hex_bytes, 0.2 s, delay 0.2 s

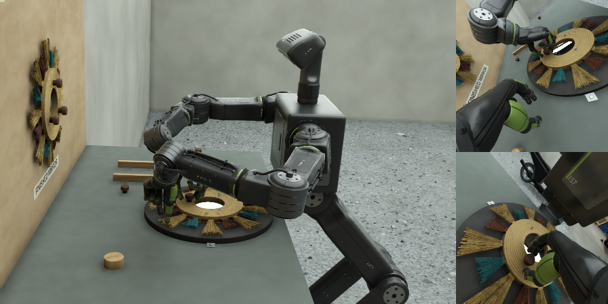R -80 678 1627, 0 100 0, 94 0 35, 34, tips 15 23 124, 24 72 125, 6 72 125, -10 40 66, -21 39 59. L -130 638 1394, 0 100 0, 32 0 -95, 34, tips 15 -22 125, 24 -71 125, 6 -71 125, -10 -40 66, -21 -39 60. Base. Camera 1580, 2 31 95, 100 -6 0

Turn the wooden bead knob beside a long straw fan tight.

7FD7FE7FC7FC7FF819AC57FF83A8007FA7BC8008067B67FF800800800800800800800800800800800800A56800800800800800800800800800800800800800800800800800800
